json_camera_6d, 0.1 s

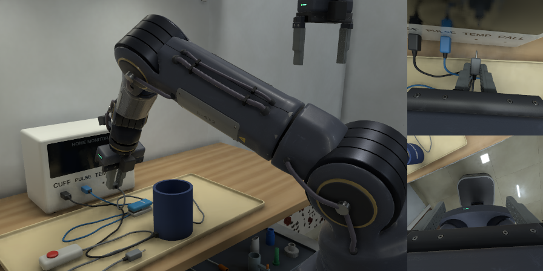R 250 -164 806, -1 97 26, 90 -11 43, 110. L -233 123 987, -29 78 55, 74 -18 65, 17. Base. Camera 447, 1 -97 -26
{"right": {"position": [0.250, -0.164, 0.806], "rotation": [-0.444, -0.236, 0.864, 0.896, -0.109, 0.430], "gripper": 0.110}, "left": {"position": [-0.233, 0.123, 0.987], "rotation": [-0.604, -0.596, 0.530, 0.743, -0.179, 0.645], "gripper": 0.017}, "base": [0.000, 0.000, 0.000]}

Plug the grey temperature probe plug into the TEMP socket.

{"right": {"position": [0.249, -0.164, 0.806], "rotation": [-0.444, -0.236, 0.865, 0.896, -0.110, 0.430], "gripper": 0.110}, "left": {"position": [-0.237, 0.129, 0.992], "rotation": [-0.612, -0.595, 0.521, 0.733, -0.180, 0.656], "gripper": 0.000}, "base": [0.000, 0.000, 0.000]}
